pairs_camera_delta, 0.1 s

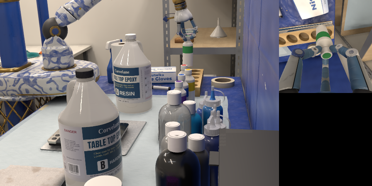R 244 -280 1828, 26 90 35, 72 -42 55, 22, tips 0 -19 145, 18 10 145, -16 9 145. Base. Camera 503, -5 -95 -29

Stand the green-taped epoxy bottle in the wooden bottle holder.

position x=+30 y=+5 z=+26 rotation rx=+0.2 ry=+0.1 rz=-0.7 grip=-15 thumb thumb_x=+0 thumb_y=+22 thumb_z=-12 index index_x=-29 index_y=-17 index_z=-21 middle middle_x=+27 middle_y=-14 middle_z=-18 | base forward=+0 left=+0 turn_left=+0.0
